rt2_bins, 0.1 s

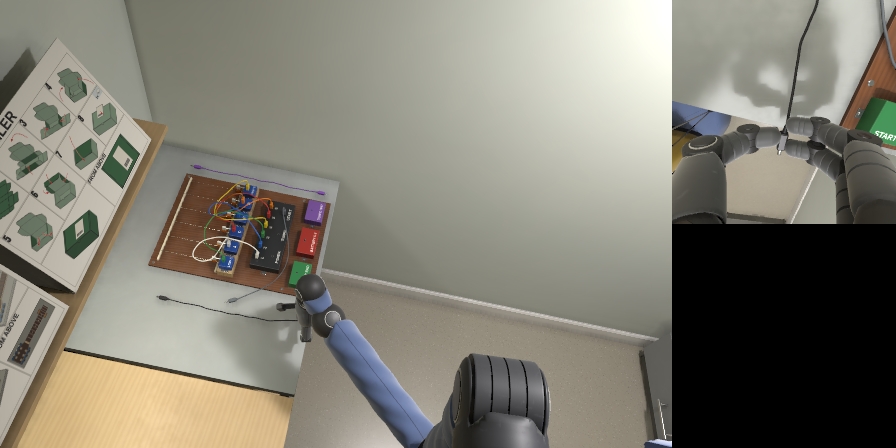R 403 -597 48, 0 -7 -100, 21 -97 6, 4, tips 0 -15 158, 15 12 160, -15 12 160. Base. Camera 391 41 1557, -1 -56 -83, -98 -16 12

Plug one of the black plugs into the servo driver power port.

0 132 119 142 119 124 112 255 128 129 128 128 127 128 128 128 128 128 128 128
